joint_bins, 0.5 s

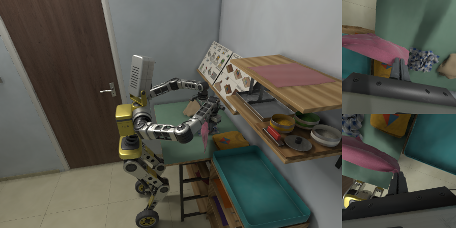R joints 111 44 -94 86 107 -100 -169, 480 -225 1055, -1 7 -100, 54 -84 -6, 2. L joints 107 0 -85 61 103 -102 62, 481 -38 1063, 0 -1 -100, 0 100 -1, 2. Torso joints 365. Base. Camera 93 -1208 1826, 11 84 -53, 99 -16 -5

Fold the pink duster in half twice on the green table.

115 142 128 153 121 142 137 0 119 139 120 159 127 143 145 9 128 128 128 128
